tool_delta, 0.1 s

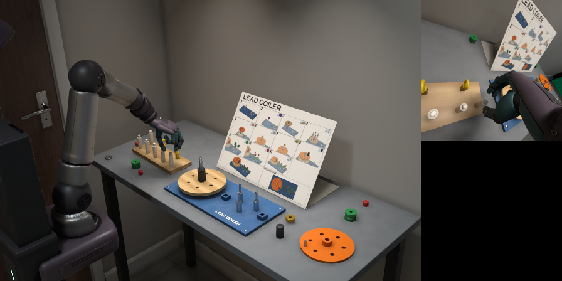R -191 833 1663, 0 100 0, 100 0 4, 28, tips 15 25 124, 23 68 125, 6 68 125, -10 40 66, -21 39 59. Base. Camera 1733, -2 44 90, 100 5 0

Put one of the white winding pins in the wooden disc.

R499500513500500500498t500503500i500498500m500497500r500501499l500500500
